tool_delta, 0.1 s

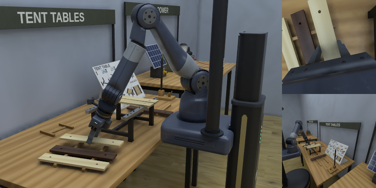R -208 514 1193, -41 90 12, 29 0 96, 51. Base. Camera 563, 0 26 97, 100 0 0

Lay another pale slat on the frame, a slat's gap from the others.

R518507453499500502488 B500500500
